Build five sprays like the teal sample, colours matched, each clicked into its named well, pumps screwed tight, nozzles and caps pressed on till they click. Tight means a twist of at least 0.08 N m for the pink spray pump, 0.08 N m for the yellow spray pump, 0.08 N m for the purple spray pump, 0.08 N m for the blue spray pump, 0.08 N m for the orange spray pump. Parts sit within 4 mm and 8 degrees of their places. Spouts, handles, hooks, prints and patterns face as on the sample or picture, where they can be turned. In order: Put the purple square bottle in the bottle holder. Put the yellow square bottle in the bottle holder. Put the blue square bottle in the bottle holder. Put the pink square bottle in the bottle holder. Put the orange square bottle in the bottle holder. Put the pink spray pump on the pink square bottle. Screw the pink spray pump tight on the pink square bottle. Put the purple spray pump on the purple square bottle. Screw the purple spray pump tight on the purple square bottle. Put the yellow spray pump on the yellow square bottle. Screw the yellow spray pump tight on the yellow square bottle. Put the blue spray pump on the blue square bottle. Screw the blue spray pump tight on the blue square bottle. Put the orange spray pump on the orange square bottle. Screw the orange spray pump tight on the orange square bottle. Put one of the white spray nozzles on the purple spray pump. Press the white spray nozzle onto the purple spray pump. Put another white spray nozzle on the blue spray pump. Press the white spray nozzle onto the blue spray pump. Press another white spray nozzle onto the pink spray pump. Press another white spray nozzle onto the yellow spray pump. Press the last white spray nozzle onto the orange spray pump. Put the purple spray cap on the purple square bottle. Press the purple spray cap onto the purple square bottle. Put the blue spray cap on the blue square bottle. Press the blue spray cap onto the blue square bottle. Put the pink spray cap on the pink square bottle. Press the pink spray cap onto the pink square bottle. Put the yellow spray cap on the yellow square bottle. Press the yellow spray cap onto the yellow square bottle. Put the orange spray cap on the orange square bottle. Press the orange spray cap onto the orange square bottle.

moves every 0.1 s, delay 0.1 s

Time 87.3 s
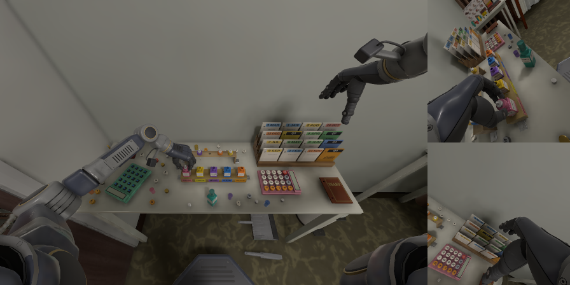C548 R586565343500600500499500600096t515488623i521606624m504606625r487607622l472604602e625561267 L468650347500600500400500502018t516470624i524436626m506437625r490457556l478458551e400598284 E500548

L500499498500550500500
L500499497500550500500
L499499497500550500500t496485496i499511497m501505498e542480534
L499499498500550500500t493485495
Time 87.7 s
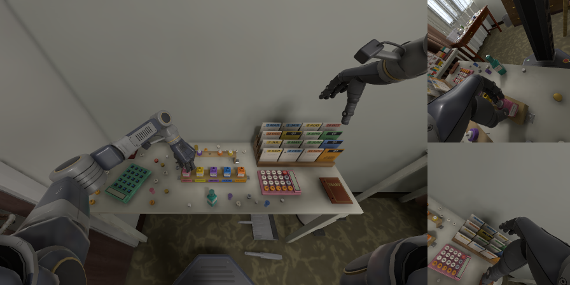C548 R586566343500600500499500600096t515488623i521606624m504606625r487607622l472604602e624561266 L468651347500600500428500570018t520470624i523437625m505439625r490457556l478458551e413591300 E500548

L499498499500538500500
L499498498500519501500
L498499498
hold
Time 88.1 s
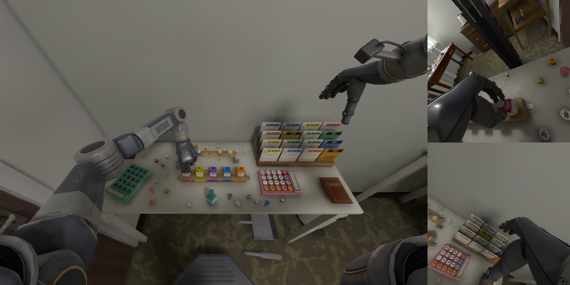C548 R586566343500600500499500600096t515488623i521606624m504606625r487607622l472604602e624561266 L469650346500600500465500594018t513471624i524437626m506439625r490457556l478458551e426585308 E500548

hold
Lt500492498i499505499m500502499
Lt501500500i500499500m500501500
Lt501501500i500498500m500499500
Lt500503500i500497500m500498500
Lt500503500i500496500m500496500
